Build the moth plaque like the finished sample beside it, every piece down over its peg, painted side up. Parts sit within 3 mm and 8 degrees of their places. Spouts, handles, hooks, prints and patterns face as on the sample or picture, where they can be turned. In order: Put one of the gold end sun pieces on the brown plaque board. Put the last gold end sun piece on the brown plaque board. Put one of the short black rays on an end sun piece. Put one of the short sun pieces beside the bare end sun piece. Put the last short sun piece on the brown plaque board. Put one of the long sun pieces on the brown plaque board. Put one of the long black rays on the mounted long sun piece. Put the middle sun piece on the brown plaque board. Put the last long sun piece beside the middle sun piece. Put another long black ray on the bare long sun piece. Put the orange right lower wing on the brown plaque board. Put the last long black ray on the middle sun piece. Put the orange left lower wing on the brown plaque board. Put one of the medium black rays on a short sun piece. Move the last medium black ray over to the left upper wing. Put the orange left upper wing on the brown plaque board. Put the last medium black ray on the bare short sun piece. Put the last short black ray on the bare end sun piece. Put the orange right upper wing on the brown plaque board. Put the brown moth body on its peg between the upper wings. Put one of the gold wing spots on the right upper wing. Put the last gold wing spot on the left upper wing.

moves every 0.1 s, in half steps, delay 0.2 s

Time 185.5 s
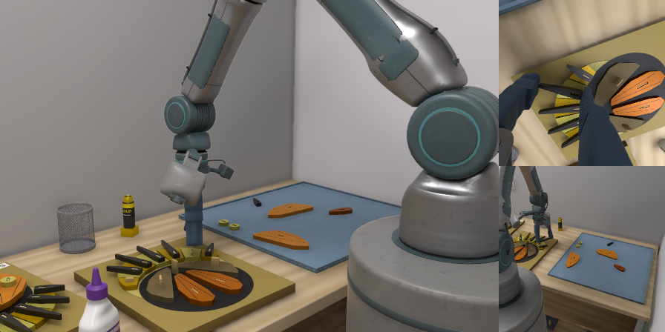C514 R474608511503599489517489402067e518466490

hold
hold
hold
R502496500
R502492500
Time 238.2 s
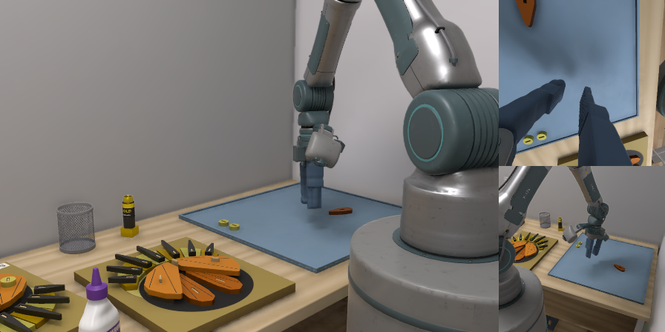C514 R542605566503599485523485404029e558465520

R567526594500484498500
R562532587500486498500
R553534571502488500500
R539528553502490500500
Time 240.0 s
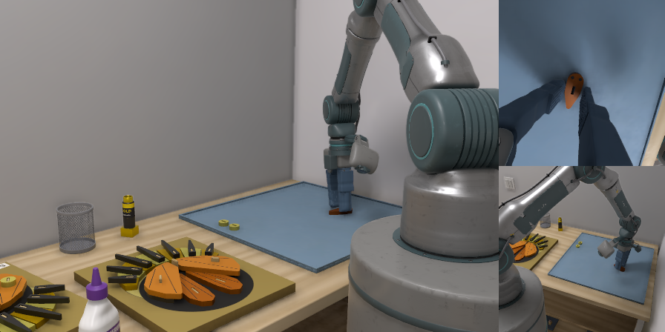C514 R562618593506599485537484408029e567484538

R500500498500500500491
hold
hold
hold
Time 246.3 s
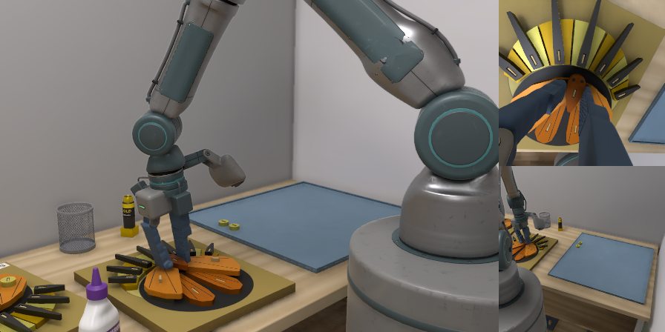C514 R470610497513599510572484568028e511466475

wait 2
R504496498
R504490500
R504484500
R504478502
R505474508500502500500
R508474521502506500500
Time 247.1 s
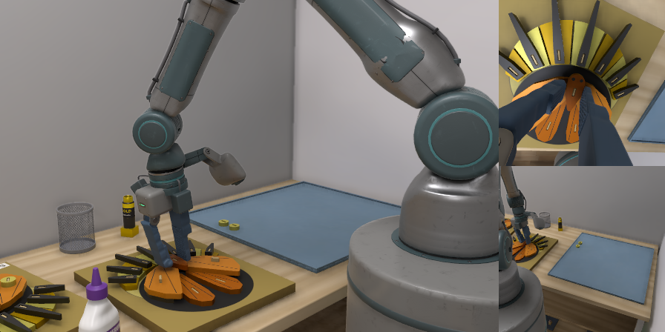C514 R470608497513599510572484568028e512465474

R514480541502512500500
R520488566500518500500
R526494590500524500500
R530496606500528500500
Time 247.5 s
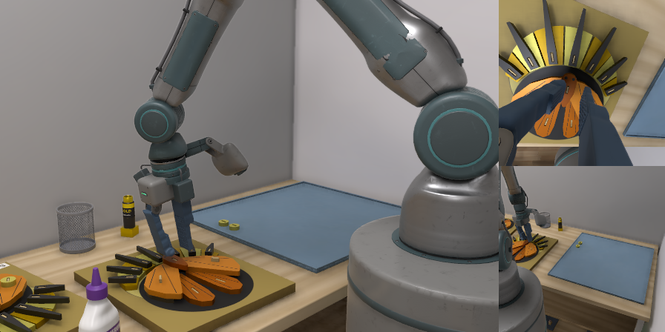C514 R472604505513599509577484562028e515463478

R532498611502532500500
R533496613502532500500
R533498613502532500500
R531498614502532500500
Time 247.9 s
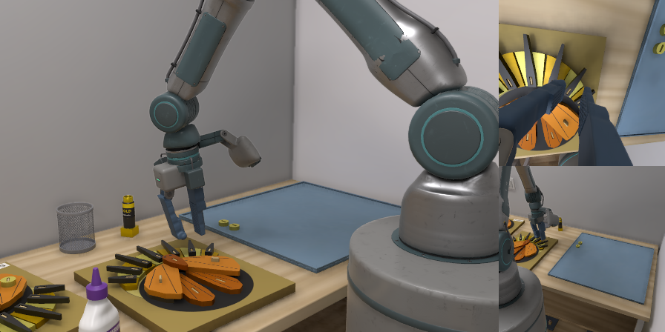C514 R477604524515599507587484547028e519466491

R530502612502532500500
R530510612502532500500
R530518612502530500500
R528526610502530498500
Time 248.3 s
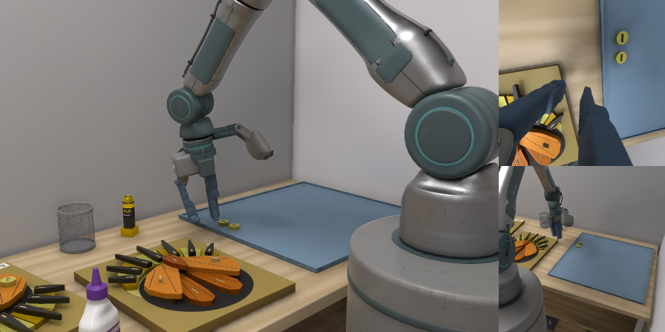C514 R483605547516599503595483527028e522472504

R525530600502528500500
R522532582504524500500
R517526559504518500500
R511518533502510500500
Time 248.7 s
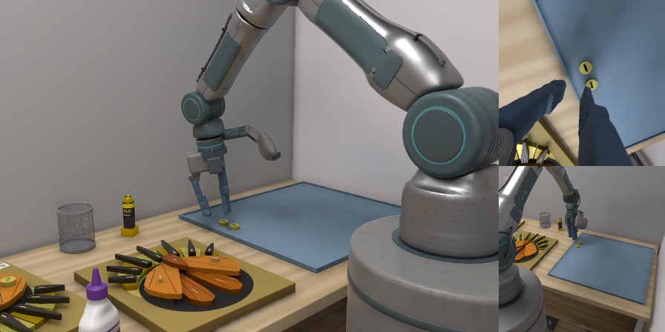C514 R488611568517598500598483507028e523482517

R505510516
R502504504
R500500500502500500500
hold
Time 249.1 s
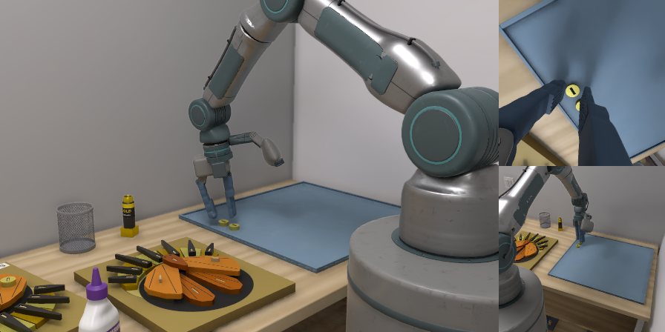C514 R490615574518598499598482500028e523486520

hold
hold
R502500500
R502504502500498500500
R502510502
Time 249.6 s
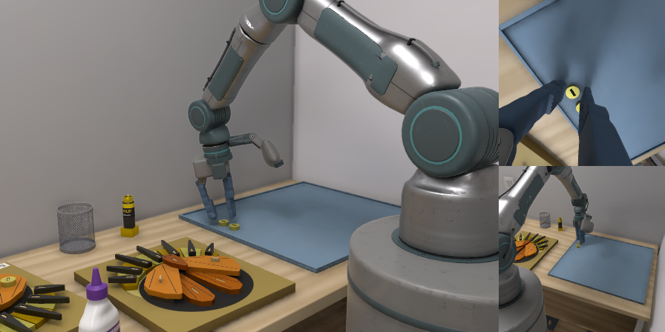C514 R489615574518598500598482500028e523486520

R502514502
R502514500
R504510498
R502504498
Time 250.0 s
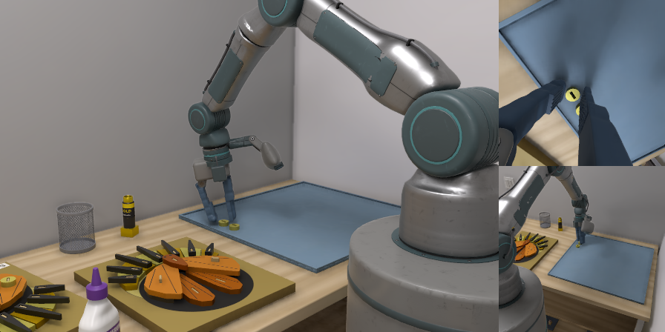C514 R489617575518598500598482501028e522489521

R502500498500500500490
hold
hold
hold
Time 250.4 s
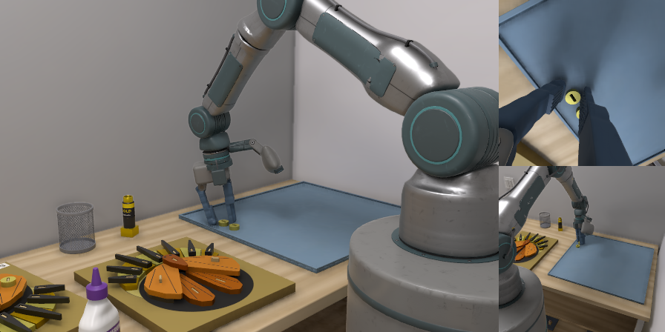C514 R489619575518598500598482501026e522489521

hold
hold
R502496500500500500494
R502490498
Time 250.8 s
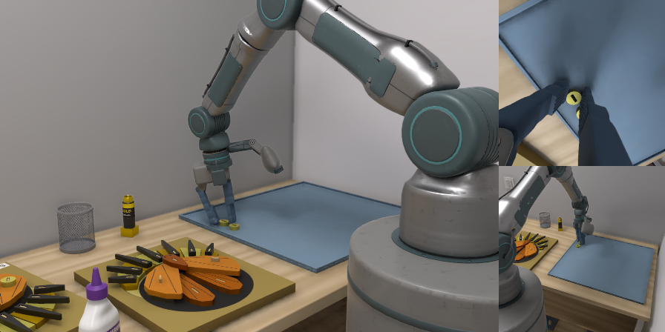C514 R489619575518598500598482501023e522489521

R504484496
R503474486500498502500
R503466472500494500500
R501456448500488500500
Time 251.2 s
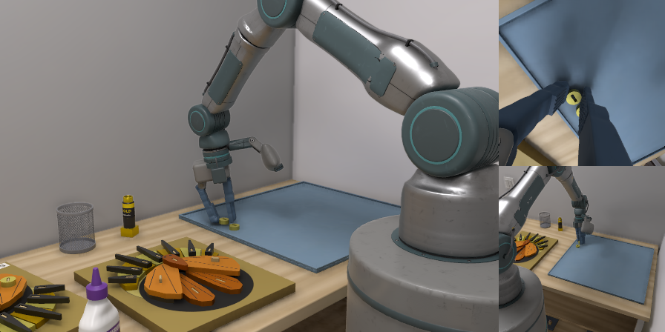C514 R489616574518598500598482502023e523487520

R501454424500484500500
R501454401500480500500
R502460391498476498500
R502468387498476498500
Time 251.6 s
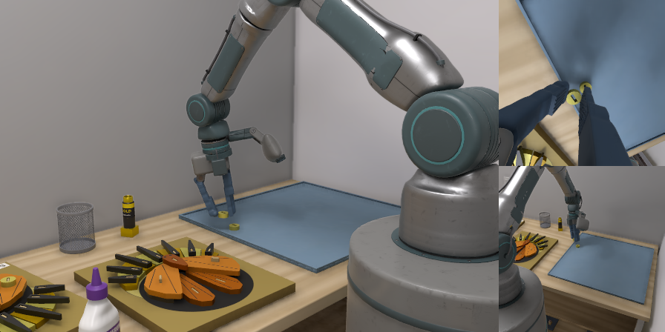C514 R489608560517598503598482511023e524475511

R499478386498476498500
R499486386498476500500
R499494386498476500500
R499498386500476500500
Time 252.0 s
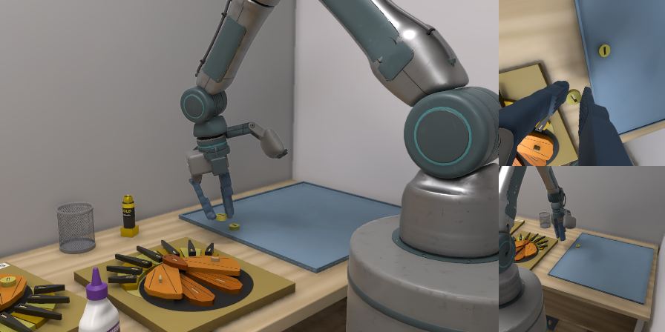C514 R489603535517598506594482530023e524465497

R499498386500476498500
R498498388498476498500
R499504398498478500500
R498510416498482500500
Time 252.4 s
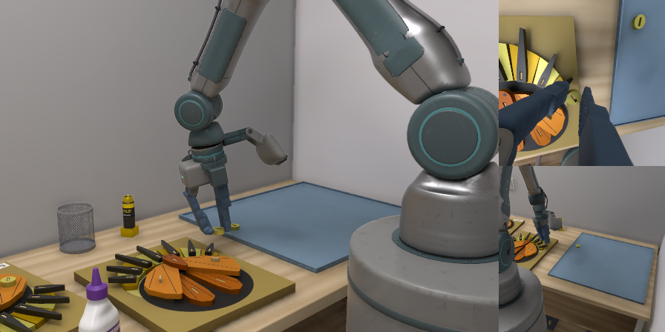C514 R488603513517598509587481545023e523460484

R500514438498488500500
R501512464498492500500
R502510482
hold
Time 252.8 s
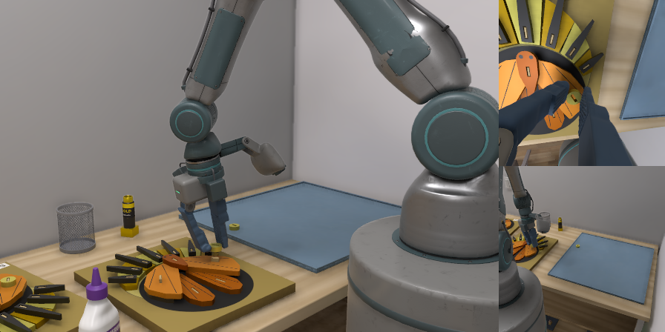C514 R488606502516598510583481553023e520459478

hold
hold
R502498500
R502500500
R502502500
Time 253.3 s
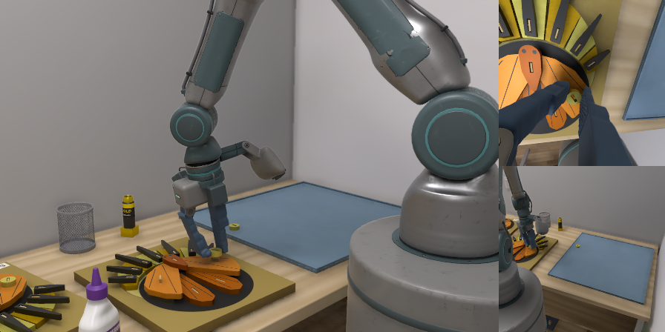C514 R488607501516598510583481553023e520459477

R502502500
R502502500
R502502498
R502502498
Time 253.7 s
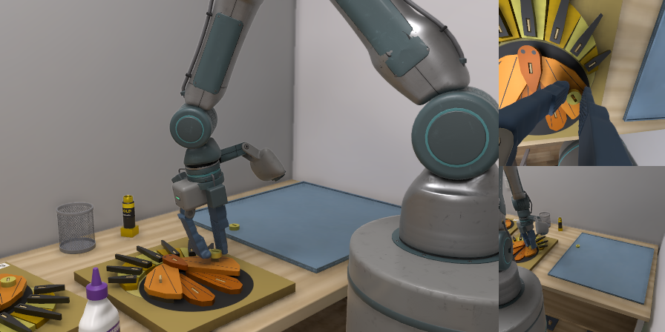C514 R488607502516598510583481553023e519460478

hold
R504502500
R504502500
R504504500
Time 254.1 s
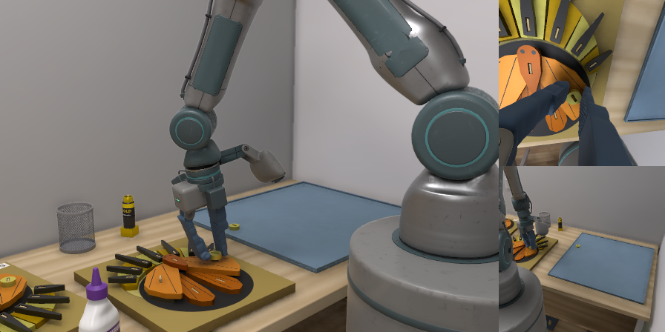C514 R488608501516598510583481553023e518460478

R502504500
R502504500
R502502500
hold
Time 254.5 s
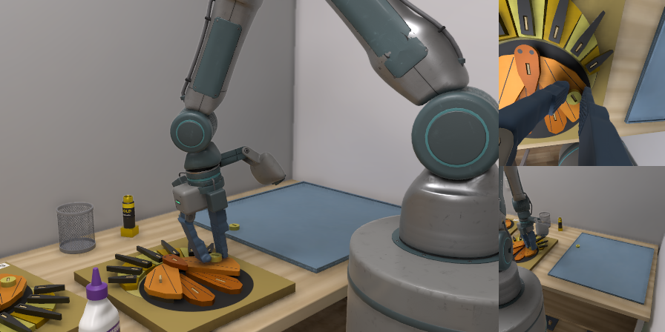C514 R488610502516598510583481553023e518461478

hold
R502498498500500500510
R502498498500500500503
hold
R502498500
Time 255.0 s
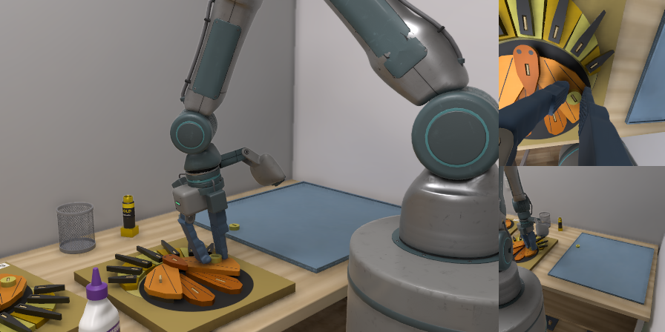C514 R488610501516598509583481553031e517461478

hold
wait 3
R504492500
R504486500
R504478504500502500500
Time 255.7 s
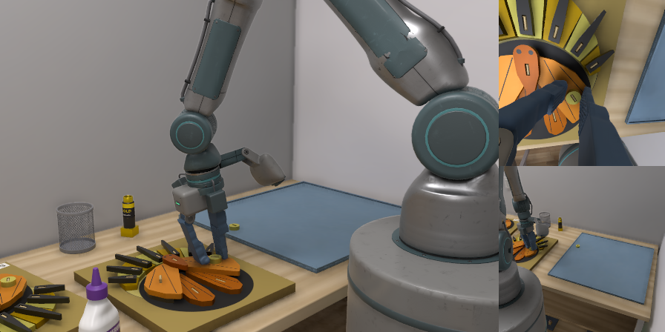C514 R488610502516598509583481553026e518461478

R507476509500508500504
R511476529500520500500
R517478553500534500500
R522486580500554502500
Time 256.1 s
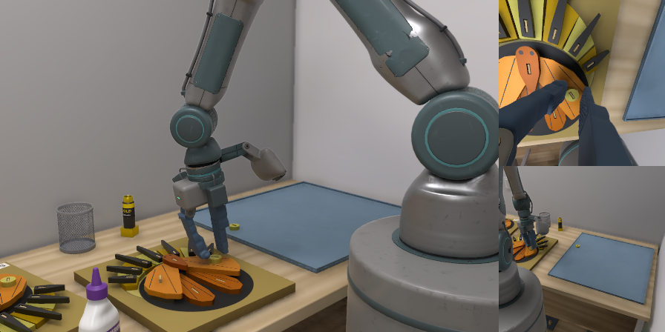C514 R488606503517598509585481550028e521459479

R523492600500568502500
R524498612500576502500
R521500615500578500497
R517508615500578500500
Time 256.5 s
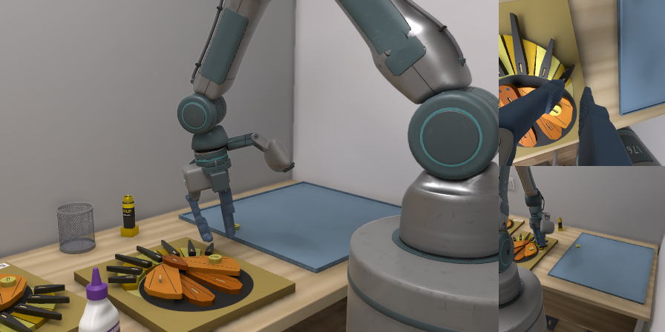C514 R492604519518598502597482514030e525461491

R513516617502578500500
R509524618502576502500
R507530614502574502500
R503532598502562502500
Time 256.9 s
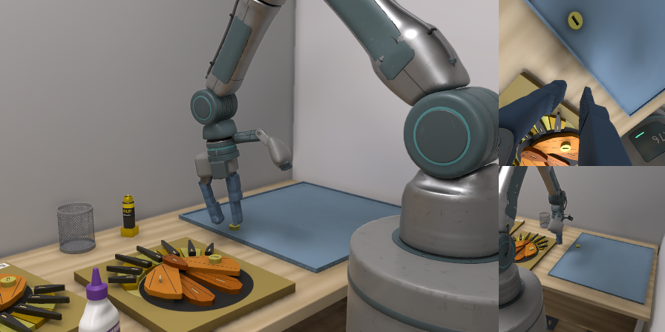C514 R495607546516598491587482455027e527470507

R501530578502548500500
R500522548502530500500
R500514524502516502500
R501506506
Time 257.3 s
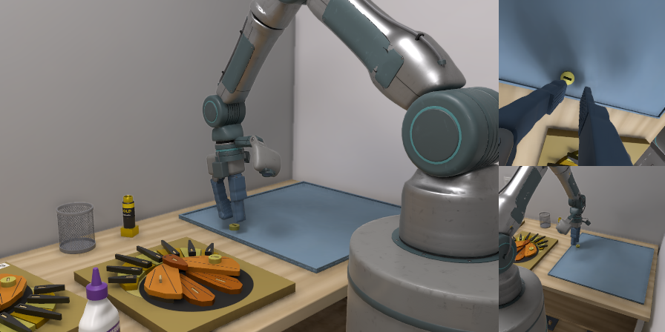C514 R495614562512598486566482427027e528481519

hold
hold
hold
hold
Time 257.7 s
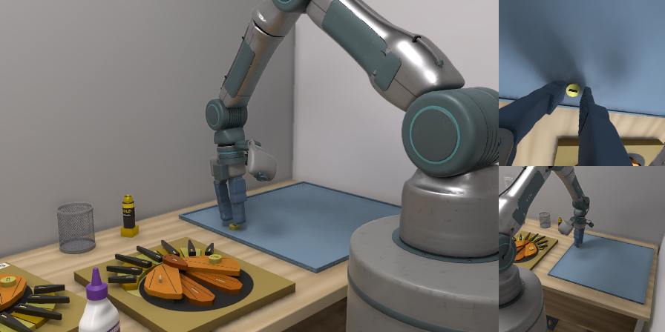C514 R495615563511598487564483425027e528482520

R502500498
R504504498500498500500
R504512498
R502516498
R502514500
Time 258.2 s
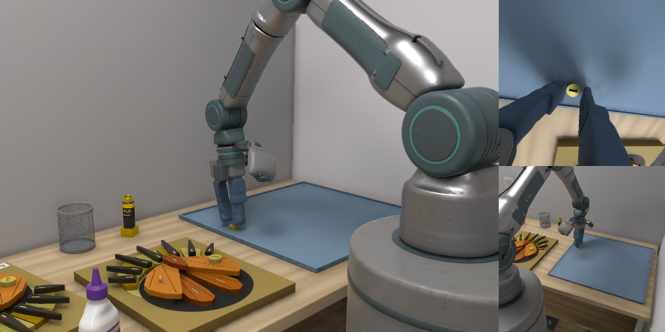C514 R495615563511598487565483426027e527482520

R502510500
hold
R502500498500500500491
hold
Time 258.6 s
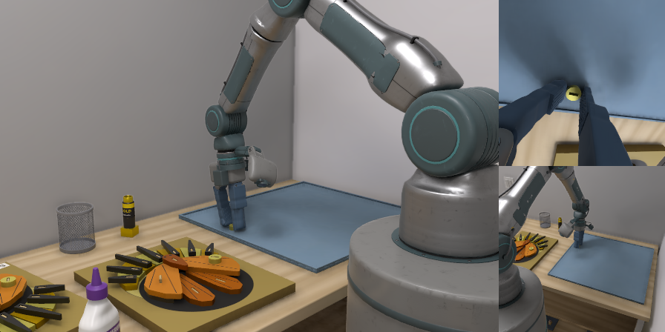C514 R495619563511598487565482426027e527484521

hold
hold
hold
R502496498500500500493
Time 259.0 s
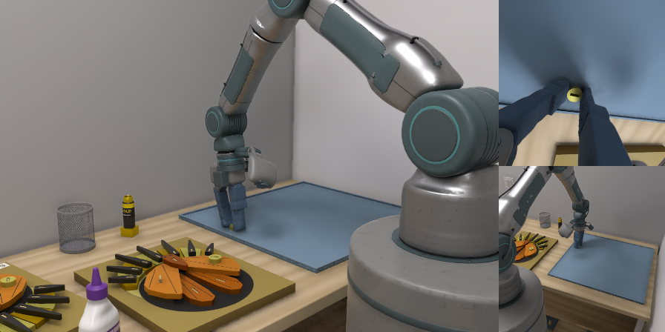C514 R495619563511598487565482426023e527484521

R502496498500500500504
hold
hold
R502498500
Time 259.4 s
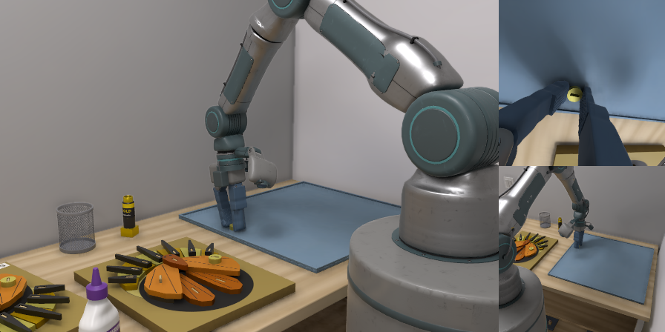C514 R495619563511598486565482426023e527484521

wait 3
R500494496
R499490492
R494480478500504500500
R488472459500506500500
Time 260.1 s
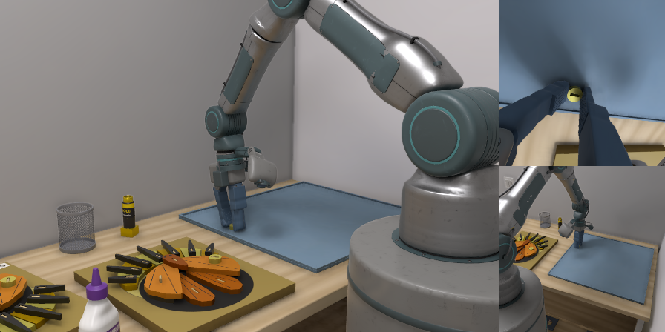C514 R495618563511598487565482426023e527484521

R482462433500510500500
R474458410500514500500
R468454394498518500500
R466456389498518500500
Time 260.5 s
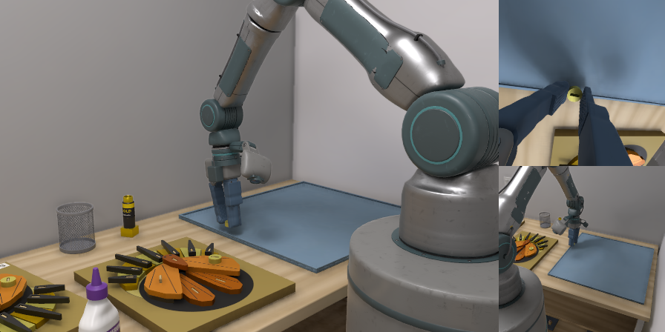C514 R491612551511599487560483422023e526476513

R464460389498518500500
R464468389498518500500
R464478389496518500500
R466488389496518500500
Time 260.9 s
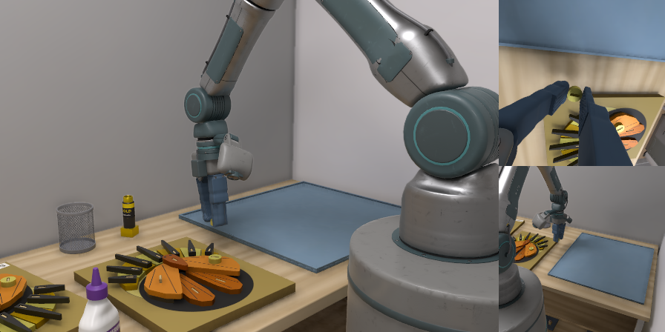C514 R483604527509598485548483414023e524467499

R464496389498518502500
R464498389498518502500
R466498389498518502500
R466498389498518500500
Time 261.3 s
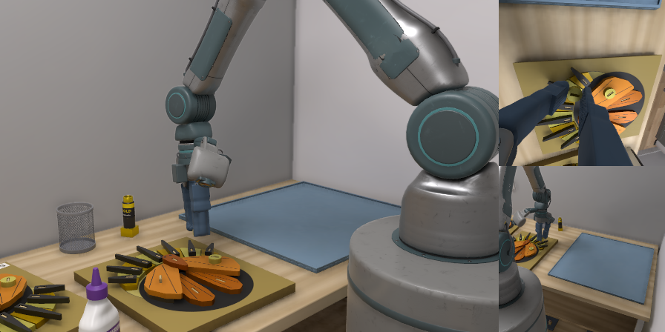C514 R475603505507598484537483409023e520463488

R464498391498518500500
R464500393498518500500
R469504404498516502500
R475510420498512502500
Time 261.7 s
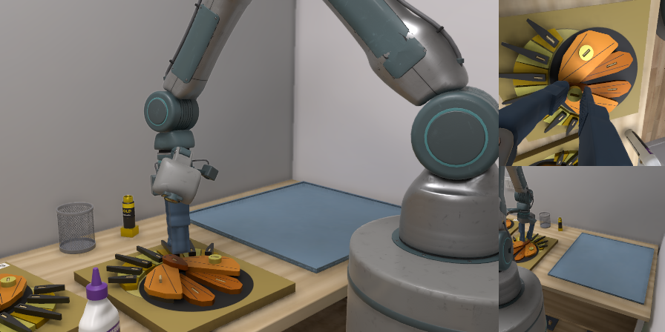C514 R468603483506598483525483405023e516462477

R483514445498508502500
R489512469498506500500
R497508486
hold
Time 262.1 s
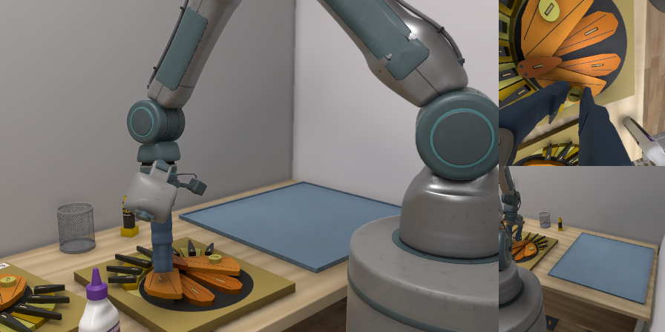C514 R464606474504598483520482404023e513463471

hold
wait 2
R502500500500500502500
R502504500
R502504500
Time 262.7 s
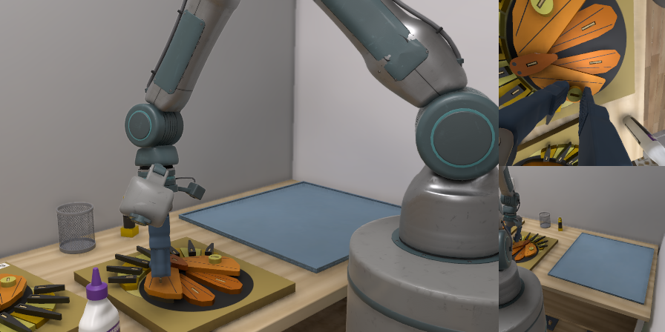C514 R464607473504598482520482404023e512464471

R502502500
R502500500
R504502500
hold
